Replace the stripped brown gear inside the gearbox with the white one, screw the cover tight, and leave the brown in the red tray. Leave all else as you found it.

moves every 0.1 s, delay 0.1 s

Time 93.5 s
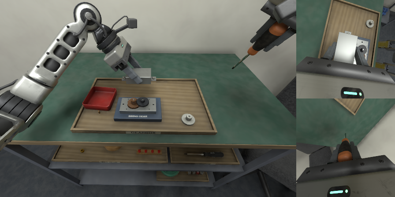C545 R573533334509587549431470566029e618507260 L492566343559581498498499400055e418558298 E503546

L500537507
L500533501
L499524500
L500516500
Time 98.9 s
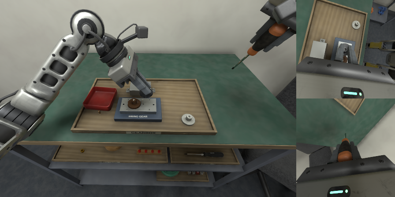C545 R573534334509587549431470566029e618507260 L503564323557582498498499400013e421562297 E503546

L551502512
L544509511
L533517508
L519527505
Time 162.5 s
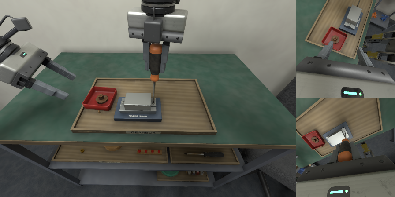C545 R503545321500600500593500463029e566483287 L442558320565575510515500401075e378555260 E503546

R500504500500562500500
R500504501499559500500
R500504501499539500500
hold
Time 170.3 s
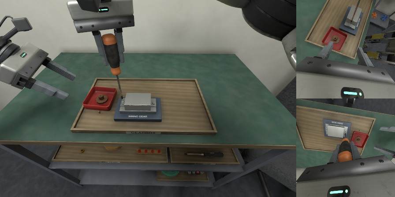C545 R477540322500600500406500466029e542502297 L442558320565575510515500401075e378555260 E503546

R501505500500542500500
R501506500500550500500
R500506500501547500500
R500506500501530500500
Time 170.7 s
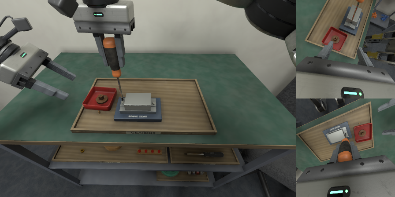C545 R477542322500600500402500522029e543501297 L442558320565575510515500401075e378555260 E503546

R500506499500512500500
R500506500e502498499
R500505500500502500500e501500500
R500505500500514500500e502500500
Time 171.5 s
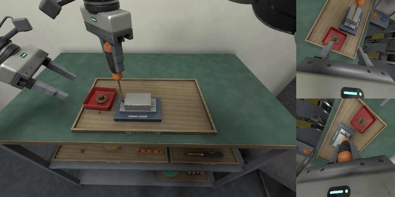C545 R477544322500600501437499578029e544499297 L442558320565575510515500401075e378555260 E503546

R500505500499558500500
R500505500500558500500
R500505500500558500500
R500505500500558500500e499490495
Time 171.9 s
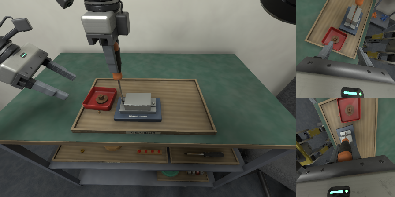C545 R477544322500600500516500599029e544497296 L442558320565575510515500401075e378555260 E503546

R500505500500554500500
R500505500500534500500
R500505500500513500500
hold
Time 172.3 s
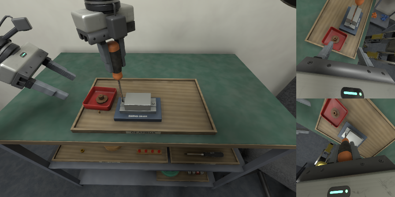C545 R477544322499600500571500570029e544493294 L442558320565575510515500401075e378555260 E503546

hold
hold
R500505500500504499500
R499505500500524499500
R499505500500545500500
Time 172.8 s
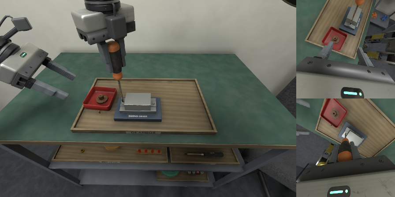C545 R477544322500600500576500566029e544492293 L442558320565575510515500401075e378555260 E503546

R499505500500557500500
R499505500500559500500
R499504500500559500500
R499504500500560500500
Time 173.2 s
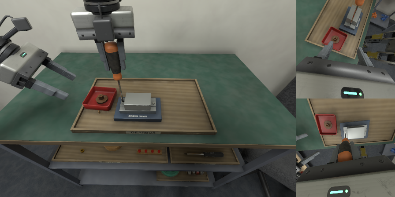C545 R477544322500600500600500501029e543489292 L442558320565575510515500401075e378555260 E503546

R499504500500560500500e493488491
R499504500500556500500e493488491
R499504500500535500500
R500504500500513500500
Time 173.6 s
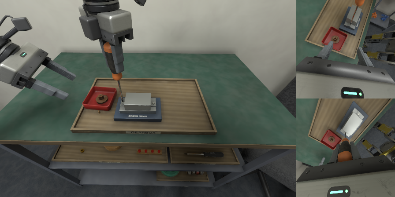C545 R477544322500600500566500425029e541484288 L442558320565575510515500401075e378555260 E503546

hold
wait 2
R500503500
R500499500
R500495500500496500500
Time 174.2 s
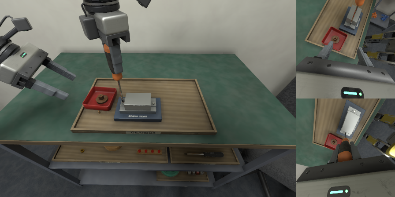C545 R477544322500600500557501418029e541484288 L442558320565575510515500401075e378555260 E503546

R500495500500476500500
R500497500500453499500
R500500500500442499500
R500500500500441500500
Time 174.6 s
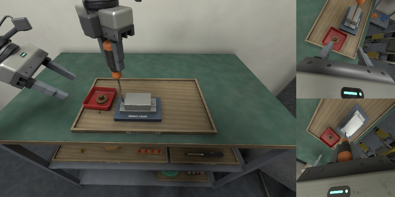C545 R477543321500600500587500451029e541485289 L442558320565575510515500401075e378555260 E503546

R501500500500441500500
R501499501500441500500
R500500501499441500500
R500500500500441500500
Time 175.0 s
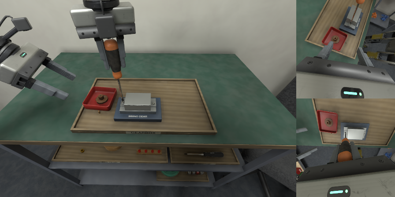C545 R477543322500600500590500545029e543491293 L442558320565575510515500401075e378555260 E503546

R500500500500440500500e501507504
R500500500500440500500
R500500501500441500500
R500500501500441500500
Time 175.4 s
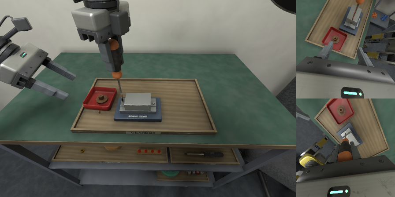C545 R477543322500600500523500597029e544495295 L442558320565575510515500401075e378555260 E503546

R500500501500440500500
R500500500500440500500
R499500500500441500500
R499500500500441500500
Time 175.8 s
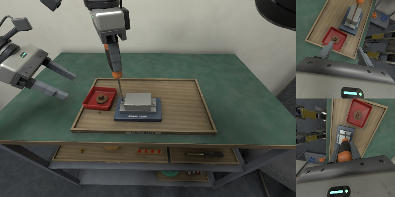C545 R477543322500600500441500581029e544499297 L442558320565575510515500401075e378555260 E503546

R499500500500440500500
R500500500500440499500
R500500500500440499500
R499500500500441500500
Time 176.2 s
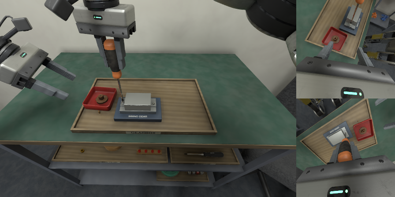C545 R477543322500600500400500506029e543502298 L442558320565575510515500401075e378555260 E503546

R499499499500441500500
R500501499500444500500
R500505499500464500500
R500508500500491500500
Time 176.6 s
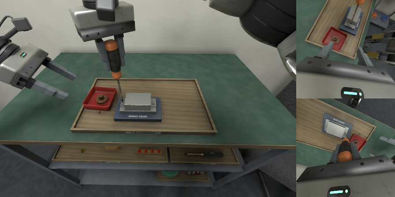C545 R477543322500600500420500440029e543504298 L442558320565575510515500401075e378555260 E503546

R500506501500522500500e501497499
R500504501500546500500
R500504501499558500500
R500504501500560500500
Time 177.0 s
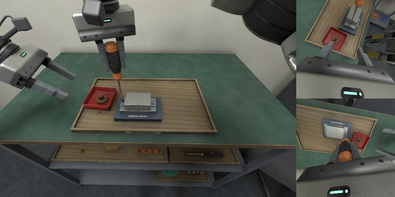C545 R477544322500600500401500486029e543503298 L442558320565575510515500401075e378555260 E503546

R500504500500561500500
R501504500500561500500
R501504500500561500500
R500504500500561500500
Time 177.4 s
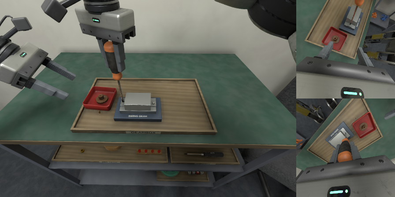C545 R477544322500600500425500567029e544500297 L442558320565575510515500401075e378555260 E503546

R500504500500561500500
R500504500500560500500e501492497
R500504500500560500500e501490496
R500504500500561500500e500490496
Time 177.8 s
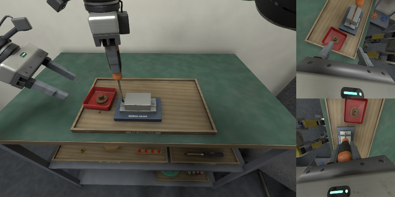C545 R477544322500600500503500600029e544497296 L442558320565575510515500401075e378555260 E503546

R500504500500561500500
R500504500500561500500
R500504499500561500500
R500504499500561500500
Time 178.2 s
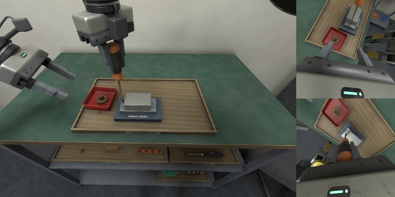C545 R477544322500600500579500562029e544493294 L442558320565575510515500401075e378555260 E503546

R499504500500561500500
R499504500500561500500
R499504500500560499500e495488491
R499504500500560500500
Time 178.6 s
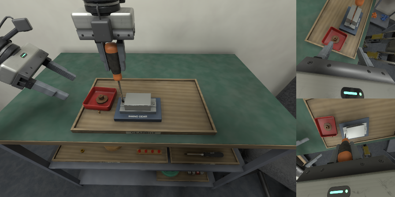C545 R477544322500600500598500480029e543489291 L442558320565575510515500401075e378555260 E503546

R499504500500561500500
R499504500500557500500
R500504500500537500500
hold
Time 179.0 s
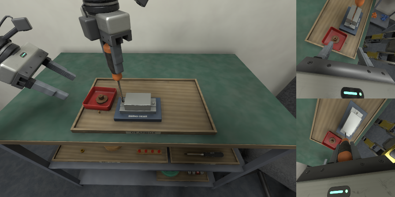C545 R477544322500600500561500421029e541485289 L442558320565575510515500401075e378555260 E503546

hold
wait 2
R500499500
R500496500499497499500
R500495500500477499500
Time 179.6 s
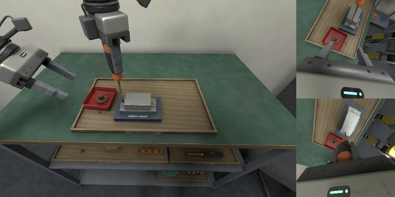C545 R477544321500600500558500418029e541484288 L442558320565575510515500401075e378555260 E503546

R500497500500454500500
R501499501500443500500
R501500501500441500500
R500500500500441500500
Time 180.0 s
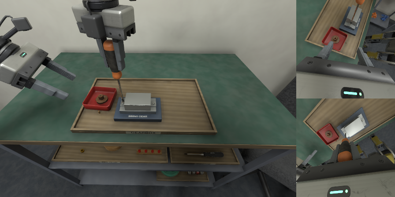C545 R477543322500600500596500470029e542487290 L442558320565575510515500401075e378555260 E503546

R500500500500441500500
R500500500500440500500
R501500500499440500500
R501500500499441500500e501507504
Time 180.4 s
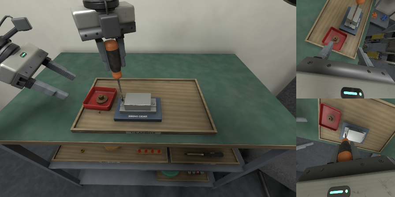C545 R477543322500600500584500554029e543492293 L442558320565575510515500401075e378555260 E503546

R500500501500441500500
R500500501500440500500
R500500500500440500500
R499500500500441500500
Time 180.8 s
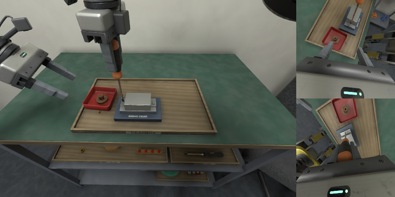C545 R477543322500600500502500600029e544497296 L442558320565575510515500401075e378555259 E503546

R499499500500441500500
R499500501500440500500
R500500501500440500500
R500500500499440500500
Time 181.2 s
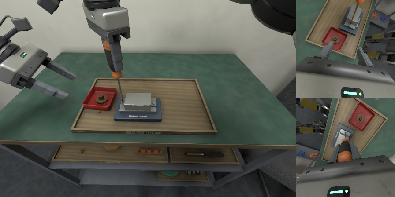C545 R477543322500600500424500566029e544500297 L442558320565575510515500401075e378555260 E503546

R500500500500441500500
R499500499500441500500
R499500499500440500500
R499500500500440500500
